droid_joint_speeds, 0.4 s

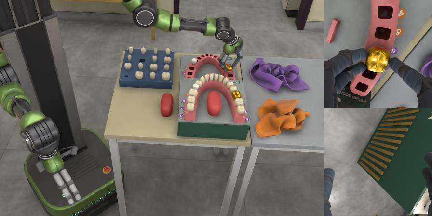R joints 0 15 88 0 -112 0, 618 -220 162, 53 0 -85, 85 0 53, 126, tips 0 -75 146, 12 74 147, -12 74 147. L joints 56 28 53 -17 -44 -154, 409 736 68, 0 0 -100, 28 96 0, 32, tips 0 25 145, 12 -24 146, -12 -25 147. Torso joints 767. Base. Camera 1276 -369 1153, -55 44 -71, 62 79 1

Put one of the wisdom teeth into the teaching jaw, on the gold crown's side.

[0.00, 0.00, 0.00, 0.00, 0.00, 0.00, 0.00, 0.000, 0.000, 0.000, 0.000, 0.000, 0.000, 0.000, 0.000, 0.000, -0.01, -0.36, 0.86, -0.32, -0.70, 0.57, 0.69, 0.000, 0.010, 0.000, 0.000, -0.005, 0.000, 0.000, -0.004, 0.001, 0.000, 0.000, 0.000, 0.000]
